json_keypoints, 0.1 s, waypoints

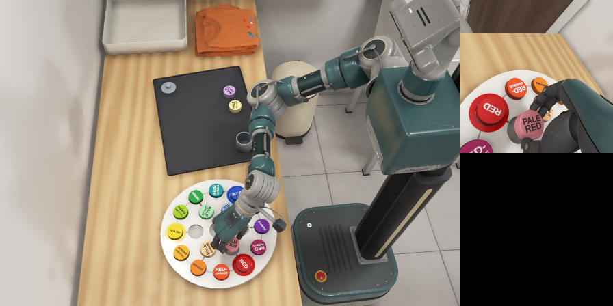R 489 149 61, 0 -1 -100, 88 48 0, 37, tips 15 20 124, 23 73 125, 6 72 125, -10 42 56, -22 42 51. Base. Camera 532 599 1232, -5 -54 -84, -99 11 -1
{"arm": {"points": [488.0, 150.0, 181.0, 463.4, 135.4, 61.0, 513.7, 162.8, 61.0], "thumb": [14.8, 20.1, 124.2], "index": [23.4, 72.9, 125.0], "middle": [6.3, 71.8, 125.1], "ring": [-10.4, 42.4, 56.2], "little": [-21.8, 41.6, 51.3]}, "base": [0.0, 0.0, 0.000]}

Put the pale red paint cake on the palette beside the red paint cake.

{"arm": {"points": [488.2, 150.2, 179.5, 469.9, 139.6, 59.4, 507.7, 160.0, 59.5], "thumb": [16.3, 34.8, 121.2], "index": [22.3, 64.9, 123.3], "middle": [6.2, 66.0, 123.3], "ring": [-10.6, 42.7, 55.8], "little": [-21.4, 41.6, 51.3]}, "base": [-0.5, -0.1, -0.001]}
